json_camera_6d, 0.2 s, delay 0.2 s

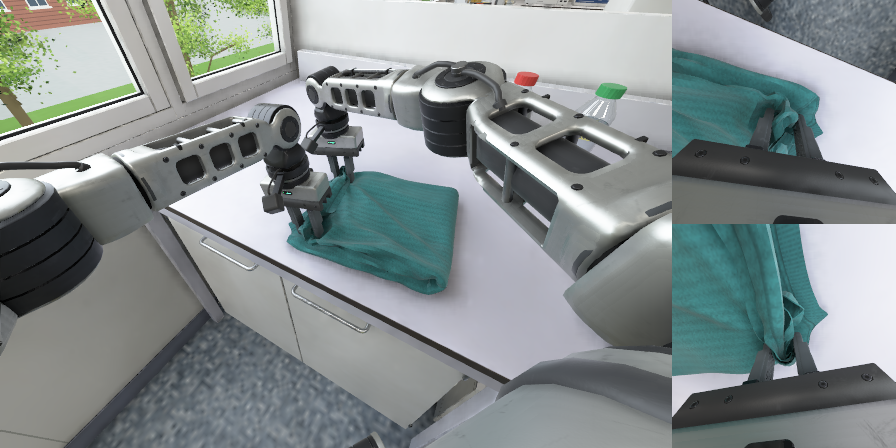R 20 -116 651, 19 69 69, -90 -15 40, 25. L -52 9 524, 18 72 67, -91 -14 40, 28. Base. Head -24 45. Camera 393, 0 -71 -70
{"right": {"position": [0.020, -0.116, 0.651], "rotation": [-0.381, 0.705, -0.598, -0.904, -0.149, 0.400], "gripper": 0.025}, "left": {"position": [-0.052, 0.009, 0.524], "rotation": [-0.382, 0.677, -0.628, -0.906, -0.142, 0.398], "gripper": 0.028}, "base": [0.000, 0.000, 0.000], "head": [-0.419, 0.780]}

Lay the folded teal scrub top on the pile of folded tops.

{"right": {"position": [0.015, -0.115, 0.655], "rotation": [-0.372, 0.737, -0.564, -0.912, -0.177, 0.370], "gripper": 0.047}, "left": {"position": [-0.059, 0.010, 0.529], "rotation": [-0.386, 0.674, -0.630, -0.914, -0.184, 0.363], "gripper": 0.066}, "base": [0.000, 0.000, 0.000], "head": [-0.419, 0.780]}
